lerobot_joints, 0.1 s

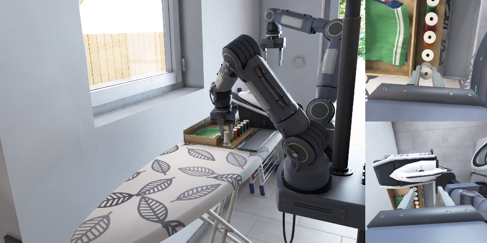R joints 6 -5 -3 74 -21 107 -106, 323 -395 1245, 0 0 -100, -100 -1 0, 60. L joints -15 36 20 101 -22 49 -43, 418 -32 971, 1 -26 -97, -100 0 -1, 27. Torso joints 511. Base. Camera -86 1187 1399, 49 -83 -26, -87 -50 -5
{"right_j1.pos": 5.6, "right_j2.pos": -4.6, "right_j3.pos": -2.8, "right_j4.pos": 73.6, "right_j5.pos": -21.3, "right_j6.pos": 106.7, "right_j7.pos": -105.9, "right_grip.pos": 54, "left_j1.pos": -15.3, "left_j2.pos": 36.0, "left_j3.pos": 20.3, "left_j4.pos": 100.7, "left_j5.pos": -21.5, "left_j6.pos": 49.4, "left_j7.pos": -43.2, "left_grip.pos": 25, "t1.pos": 510.9, "forward.pos": 0.0, "left.pos": 0.0, "turn_left.pos": 0.0}

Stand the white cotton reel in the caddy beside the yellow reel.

{"right_j1.pos": 5.6, "right_j2.pos": -4.6, "right_j3.pos": -2.8, "right_j4.pos": 73.6, "right_j5.pos": -21.3, "right_j6.pos": 106.7, "right_j7.pos": -105.9, "right_grip.pos": 54, "left_j1.pos": -15.3, "left_j2.pos": 36.6, "left_j3.pos": 20.0, "left_j4.pos": 101.1, "left_j5.pos": -21.9, "left_j6.pos": 48.4, "left_j7.pos": -43.0, "left_grip.pos": 22, "t1.pos": 510.9, "forward.pos": 0.0, "left.pos": -0.1, "turn_left.pos": 0.0}
